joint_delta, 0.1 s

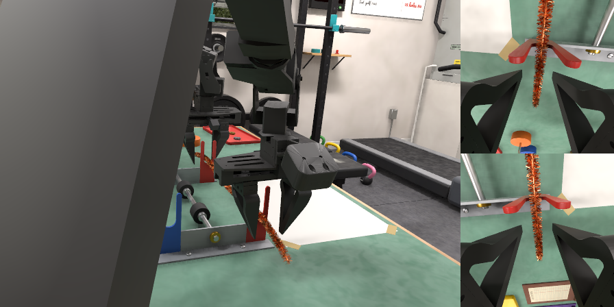R joints 45 30 81 -2 67 148, 410 -134 44, 4 -1 -100, 97 -22 4, 40. L joints 35 35 72 -4 73 115, 480 189 43, 3 6 -100, -98 19 -1, 40. Camera 102 -499 291, 52 80 -29, 85 -53 6

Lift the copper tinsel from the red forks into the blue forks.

R500500501499499500485 L500500503499497501484
